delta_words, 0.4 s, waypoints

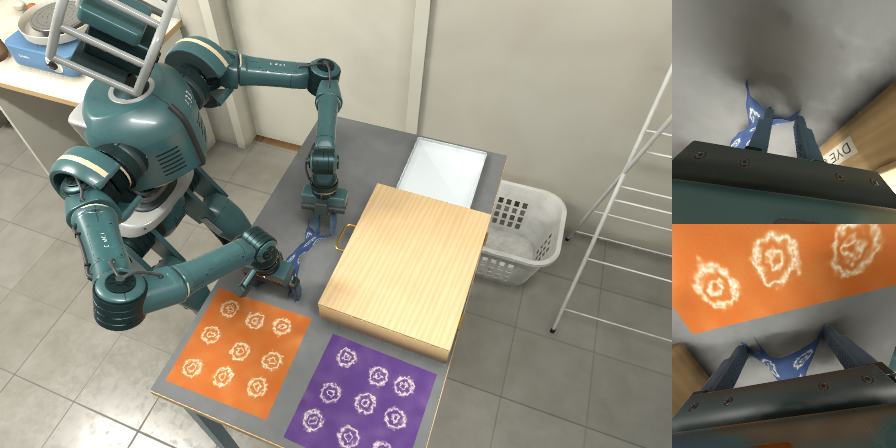R -199 1078 634, 3 100 7, -93 0 37, 107. L -79 1067 806, -4 98 -21, 98 0 -20, 29. Base. Camera 1091, -4 79 61, 100 5 0

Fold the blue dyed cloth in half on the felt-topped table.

R left 6 down 24 near 10 tipnear 1 tipleft 2 open 2 L down 9 near 3 tipaway 0
